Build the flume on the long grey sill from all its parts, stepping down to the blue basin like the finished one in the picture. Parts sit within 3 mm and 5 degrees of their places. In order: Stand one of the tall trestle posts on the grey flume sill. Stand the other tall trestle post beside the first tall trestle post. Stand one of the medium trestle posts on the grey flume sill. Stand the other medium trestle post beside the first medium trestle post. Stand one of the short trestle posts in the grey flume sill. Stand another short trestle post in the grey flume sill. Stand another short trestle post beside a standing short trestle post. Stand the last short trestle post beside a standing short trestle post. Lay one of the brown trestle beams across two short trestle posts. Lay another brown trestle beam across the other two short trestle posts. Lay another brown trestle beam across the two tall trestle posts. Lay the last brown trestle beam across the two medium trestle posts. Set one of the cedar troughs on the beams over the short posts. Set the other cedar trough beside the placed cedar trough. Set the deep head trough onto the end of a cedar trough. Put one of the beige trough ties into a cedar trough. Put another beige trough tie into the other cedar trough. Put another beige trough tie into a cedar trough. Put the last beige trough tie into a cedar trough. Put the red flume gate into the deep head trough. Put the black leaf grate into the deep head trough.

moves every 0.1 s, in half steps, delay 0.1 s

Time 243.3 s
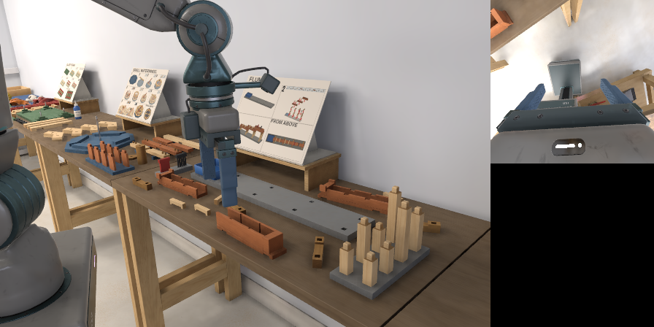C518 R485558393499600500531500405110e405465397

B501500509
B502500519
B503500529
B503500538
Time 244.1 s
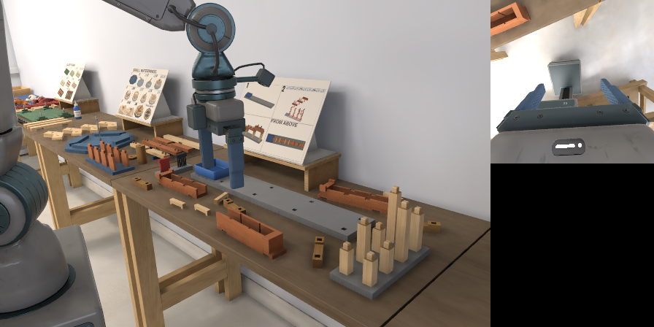C518 R485558414499600499549500413110e406465402

B506500573
B507501579
B508501583
B508501586
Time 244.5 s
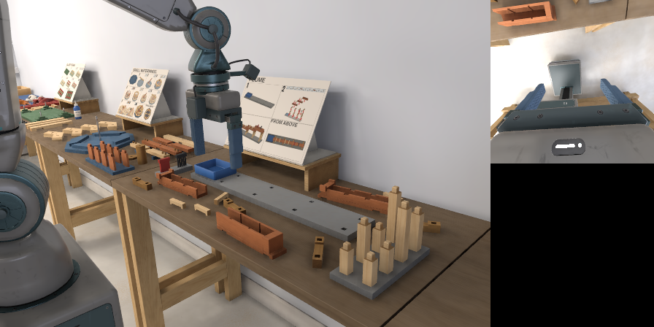C518 R481558437500600499566500425110e406465408

B508501587
B508501589
B508501589
B508501587
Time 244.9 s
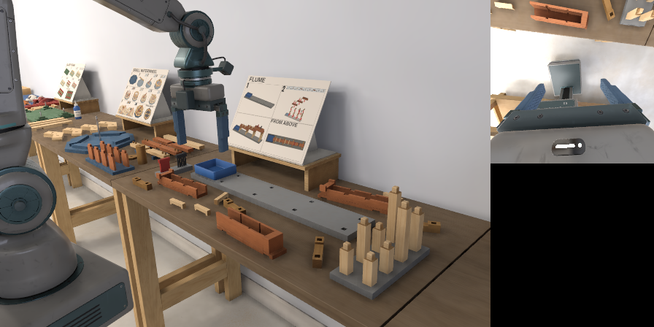C518 R470558461500600499583500444110e404465414

B508501584
B507501581
B507501577
B506501571
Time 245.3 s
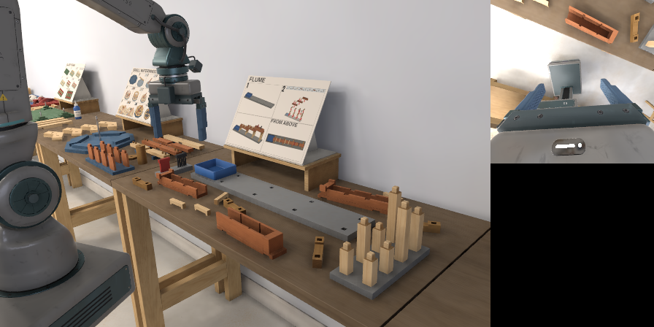C518 R454558480500600499593500464110e401465420

B506501564
B505501557
B505501550
B504500541
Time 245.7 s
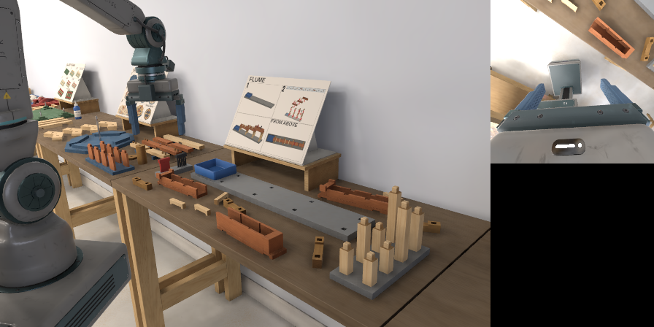C518 R441558492500600499598500481110e398465423

B503500532
R501500499 B502500523
B501500515
R503500500 B501500505
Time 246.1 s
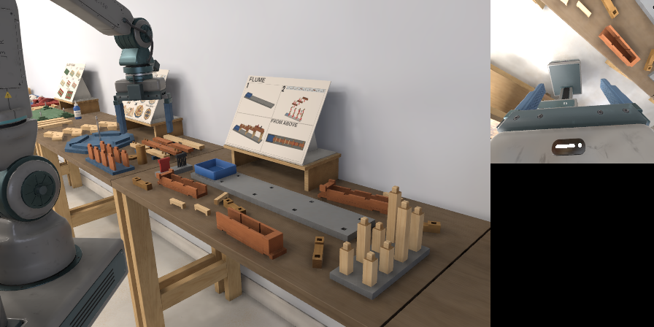C518 R434558496500600499599500488110e397465425

B505500493
B512500480
R501500501 B521500465
B529499452
